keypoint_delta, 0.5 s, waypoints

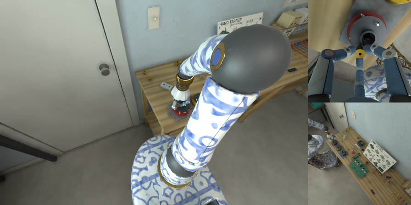R 130 597 405, 1 100 1, 39 1 -92, 20, tips 0 -17 146, 17 8 146, -16 9 146. Base. Head -22 55. Camera 676, 0 82 57, 100 0 0

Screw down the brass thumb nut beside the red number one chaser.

R499498501502501504498501493t500499500i501501500m499501500 B500500500
